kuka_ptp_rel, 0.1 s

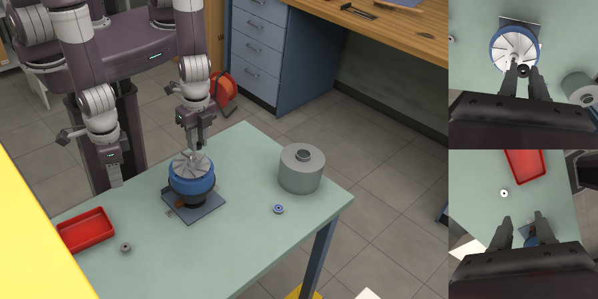R joints 1 21 40 107 1 12 -75, 361 -194 211, -1 1 -100, -96 29 1, 42. L joints -25 31 30 99 1 20 25, 391 32 214, 0 0 -100, 0 100 0, 24. Torso joints 876. Base. Camera 1041 -425 886, -57 49 -66, 64 77 2

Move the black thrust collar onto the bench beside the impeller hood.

R: PTP_REL {A1 -2.34, A2 0.35, A3 -0.32, A4 -0.32, A5 0.07, A6 0.26, A7 6.40}
L: PTP_REL {A1 2.96, A2 -0.78, A3 0.50, A4 1.06, A5 -0.09, A6 -0.78, A7 -2.88}
L: GRIP(0.0)
